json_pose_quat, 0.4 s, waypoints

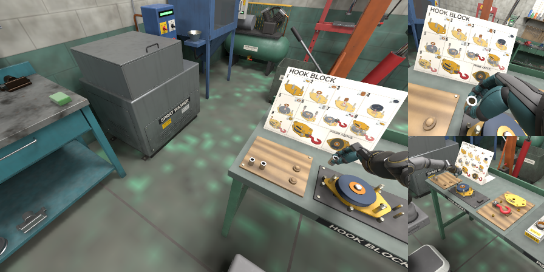R 557 18 111, 14 49 -86, 96 -27 0, 14, tips 13 24 104, 20 50 106, 5 51 105. Base. Camera 9 202 571, 61 38 -69, 53 -85 0
{"arm": {"position": [0.557, 0.018, 0.111], "rotation": [0.161, -0.767, -0.584, -0.211], "gripper": 0.014, "thumb": [0.013, 0.024, 0.104], "index": [0.020, 0.050, 0.106], "middle": [0.005, 0.051, 0.105]}, "base": [0.000, 0.000, 0.000]}

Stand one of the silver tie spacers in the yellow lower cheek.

{"arm": {"position": [0.494, -0.136, 0.109], "rotation": [0.129, -0.840, -0.473, -0.232], "gripper": 0.001, "thumb": [0.014, 0.034, 0.101], "index": [0.019, 0.043, 0.103], "middle": [0.005, 0.048, 0.104]}}
